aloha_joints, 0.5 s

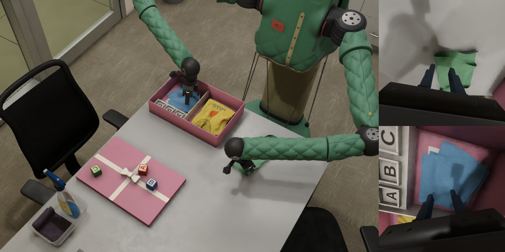R joints 96 63 -117 133 -106 74 136, 545 -282 799, 3 -4 -100, -90 -44 -1, 41. L joints 79 36 -92 97 94 -103 35, 721 153 805, -37 20 -91, -47 -89 0, 34. Torso joints 610. Base. Camera 1670 474 2324, -51 -34 -79, -56 83 1
[1.383, 0.629, -1.610, 1.689, 1.633, -1.795, 0.602, 0.31, 1.671, 1.102, -2.039, 2.323, -1.853, 1.291, 2.372, 0.37, 0.610, 0.000, 0.000, 0.000]

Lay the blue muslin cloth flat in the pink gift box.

[1.384, 0.629, -1.609, 1.689, 1.635, -1.797, 0.603, 0.31, 1.731, 1.120, -2.085, 2.333, -1.977, 1.403, 2.324, 0.37, 0.608, 0.000, 0.000, 0.000]
